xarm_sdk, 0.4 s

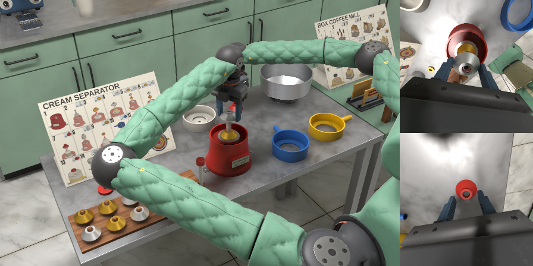R 992 -108 51, 0 0 -100, 100 5 0, 50. L 713 96 205, 0 0 -100, -89 -46 0, 59. Base. Camera -320 736 1046, 71 -36 -60, -48 -88 -3
right.set_servo_cartesian([991.7, -108.1, 50.8, 179.9, 0.0, 92.7])
right.set_gripper_position(390)
left.set_servo_cartesian([713.2, 96.2, 205.5, 180.0, -0.2, -62.5])
left.set_gripper_position(454)
base.move(0.0, 0.0, 0.0)

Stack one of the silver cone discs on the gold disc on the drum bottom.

right.set_servo_cartesian([991.7, -107.9, 50.8, 179.9, 0.0, 92.7])
left.set_servo_cartesian([712.9, 96.6, 165.8, 179.9, -0.1, -62.5])
left.set_gripper_position(380)
base.move(0.0, 0.1, 0.0)
